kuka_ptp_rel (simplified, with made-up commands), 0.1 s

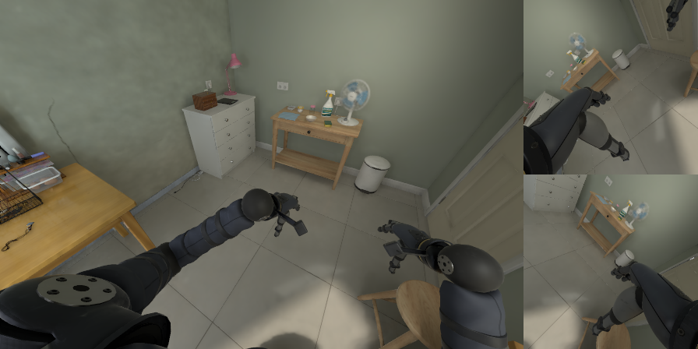R joints 16 15 -6 124 17 -92 7, 519 -200 945, 14 3 -99, 98 17 14, 96, tips 15 -12 123, 21 106 124, 4 106 125, -13 107 122, -28 104 102. L joints 29 26 -36 128 19 -92 34, 490 99 956, 13 -4 -99, -96 26 -14, 96, tips 15 12 123, 21 -106 124, 4 -106 125, -13 -107 122, -28 -104 102. Torso joints 713. Base. Head 23 39. Camera 129 34 1436, 71 31 -63, 40 -92 0

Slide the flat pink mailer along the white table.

R: PTP_REL {A1 -0.01, A2 0.04, A3 0.06, A4 0.00, A5 0.06, A6 0.02, A7 -0.03}
SET_base({forward 0.0, left 0.0, turn_left -2.83})
